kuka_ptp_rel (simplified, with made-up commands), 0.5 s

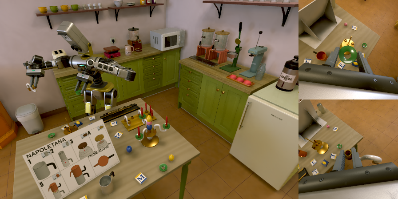R joints 80 58 -52 127 -113 87 48, 469 -195 342, 70 18 -69, 25 -97 0, 19. L joints 86 61 -58 128 -110 84 49, 464 199 340, 69 -18 -70, -24 -97 1, 50. Torso joints 417. Base. Camera 1294 957 914, -80 -25 -55, -27 96 -3

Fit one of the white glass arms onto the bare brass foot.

R: PTP_REL {A1 0.02, A2 0.19, A3 0.12, A4 0.09, A5 0.18, A6 0.00, A7 -0.07}
R: GRIP(9.1)
L: GRIP(41.4)
SET_base({forward 67.1, left 5.9, turn_left 9.59})
